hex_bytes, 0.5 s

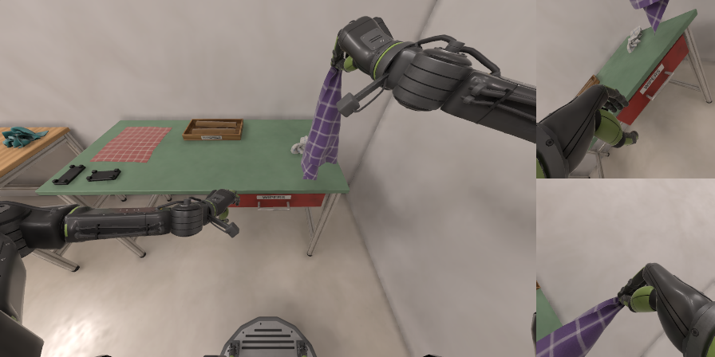R 161 103 483, -1 50 87, -45 -77 44, 0, tips 14 44 124, 21 49 125, 3 52 126, -13 47 121, -27 49 109. L -129 519 355, 2 97 23, -36 22 -91, 54, tips 15 -13 125, 21 -82 126, 4 -83 125, -12 -84 122, -27 -87 109. Base. Head 0 45. Camera 1450, 0 71 71, 100 0 0

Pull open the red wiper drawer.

7FA7FF7FE800800800FFF800800800800800800800800800800800800800800800A925DCAA8B0E6E0631A6B80B7B37F180083E7F680082E7F9800834800803836804800800800800800
